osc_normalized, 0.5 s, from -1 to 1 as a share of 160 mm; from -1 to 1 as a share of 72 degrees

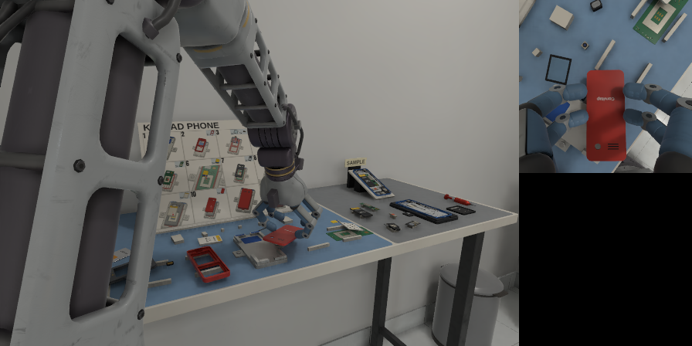R 892 19 47, 38 -2 -92, -13 -99 -3, 40, tips 18 -28 131, 18 28 130, -18 30 131, -18 -30 131. Base. Camera 279 -164 323, 90 37 -23, 38 -92 0

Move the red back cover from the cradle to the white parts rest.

[0.553, -0.161, 0.068, -0.037, -0.069, -0.223, 0.37, 0.000, 0.000, 0.000, 0.000, 0.000, 0.000, 0.000, -0.019, -0.007, 0.000, 0.012, -0.006, 0.000, 0.000, 0.000]
